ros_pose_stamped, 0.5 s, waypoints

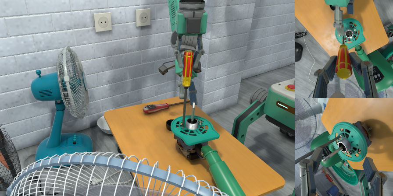R 495 -142 410, 29 64 -71, -73 -33 -60, 80. L 544 -95 557, 0 2 -100, -90 44 1, 24. Base. Camera 936 429 788, -40 -79 -46, -89 46 0
right_pose: {position: {x: 0.4947, y: -0.1420, z: 0.4098}, orientation: {x: -0.816, y: 0.436, z: 0.021, w: 0.378}}
right_gripper: {position: 0.0805}
left_pose: {position: {x: 0.5441, y: -0.0952, z: 0.5566}, orientation: {x: -0.530, y: 0.848, z: 0.008, w: 0.004}}
left_gripper: {position: 0.0235}
base: {forward: 0.0000, left: 0.0000, turn_left: 0.000}

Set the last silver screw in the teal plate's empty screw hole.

right_pose: {position: {x: 0.4948, y: -0.1421, z: 0.4099}, orientation: {x: -0.816, y: 0.436, z: 0.021, w: 0.379}}
left_pose: {position: {x: 0.5417, y: -0.0945, z: 0.5575}, orientation: {x: -0.918, y: 0.397, z: 0.003, w: -0.001}}
left_gripper: {position: 0.0000}
base: {forward: -0.0001, left: 0.0001, turn_left: 0.000}
